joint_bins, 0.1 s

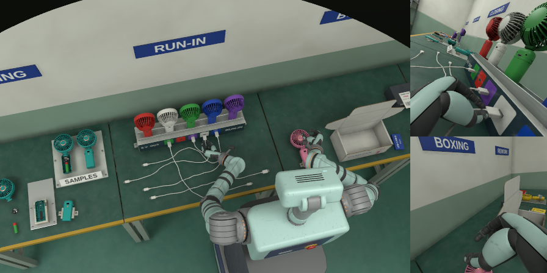R joints 8 40 -31 144 117 126 -96, 391 -248 255, 75 25 -62, 31 -95 -1, 14, tips 13 21 105, 13 58 105, 6 37 62. L joints 28 8 -50 58 98 99 -22, 533 176 51, 95 6 -29, 6 -100 0, 0, tips 11 -34 104, 13 -48 105, 6 -36 57. Torso joints 373. Base. Camera -228 397 1894, 39 -11 -91, -23 -97 2

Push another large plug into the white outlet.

128 128 128 128 128 128 128 45 128 128 128 128 128 128 128 128 128 128 128 128 128 128 128 128 1 128 128 128 128 128 128 128 128 128 128 128 128 128
